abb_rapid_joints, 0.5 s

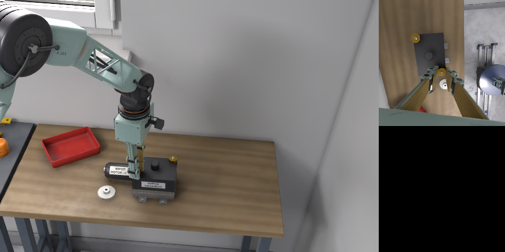R joints 30 46 90 0 44 72, 775 -422 123, 0 0 -100, -98 21 0, 26. Torso joints 143. Camera -290 -601 1237, 76 1 -65, 6 -100 5
MoveAbsJ [29.5,46.0,90.2,0.1,43.8,72.5], vmax, fine, tool0;
g_MoveTo 25.6;
Set_torso [143.1];

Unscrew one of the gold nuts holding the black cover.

MoveAbsJ [29.5,46.0,90.2,0.0,43.8,26.0], vmax, fine, tool0;
g_MoveTo 0.0;
